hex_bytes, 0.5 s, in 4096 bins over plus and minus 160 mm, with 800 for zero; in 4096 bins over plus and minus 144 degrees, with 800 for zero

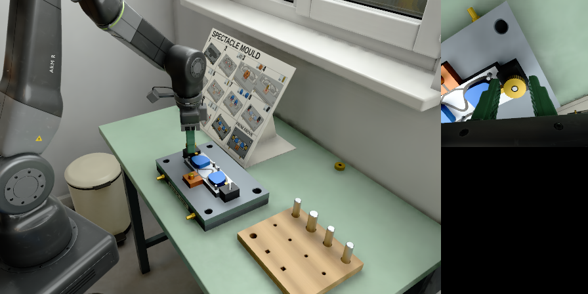R -80 541 822, 0 100 0, -13 0 99, 36. Camera 611, 0 56 83, 100 0 0

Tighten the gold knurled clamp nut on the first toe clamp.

8018047FF802801727FFF
